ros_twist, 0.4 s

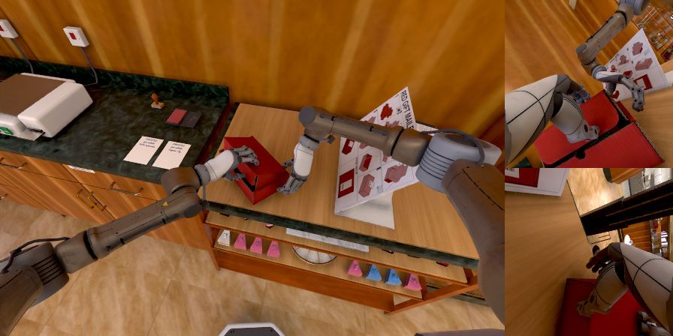R 619 -139 65, 20 49 -85, -98 8 -18, 74, tips 11 6 134, 25 96 135, 6 96 135, -11 97 131. L 616 -8 131, 37 -61 -70, -36 60 -72, 47, tips 14 -20 134, 25 -83 136, 6 -83 136, -11 -84 131. Base. Head -2 50. Camera 133 -3 722, 63 -2 -77, -4 -100 0

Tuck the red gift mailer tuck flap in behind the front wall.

right_twist: {linear: {x: 0.000, y: 0.000, z: 0.000}, angular: {x: 0.00, y: 0.00, z: 0.00}}
right_gripper: {position: 0.074}
right_thumb: {thumb_x: 0.000, thumb_y: 0.000, thumb_z: 0.000}
right_index: {index_x: 0.000, index_y: 0.000, index_z: 0.000}
right_middle: {middle_x: 0.000, middle_y: 0.000, middle_z: 0.000}
right_ring: {ring_x: 0.000, ring_y: 0.000, ring_z: 0.000}
left_twist: {linear: {x: -0.002, y: 0.000, z: -0.018}, angular: {x: 0.51, y: 0.30, z: 0.00}}
left_gripper: {position: 0.048}
left_thumb: {thumb_x: 0.000, thumb_y: 0.000, thumb_z: 0.000}
left_index: {index_x: 0.000, index_y: 0.000, index_z: 0.000}
left_middle: {middle_x: 0.000, middle_y: 0.000, middle_z: 0.000}
left_ring: {ring_x: 0.000, ring_y: 0.000, ring_z: 0.000}
cmd_vel: {linear: {x: 0.000, y: 0.000}, angular: {z: 0.000}}
head: {pan: 0.00, tilt: 0.00}
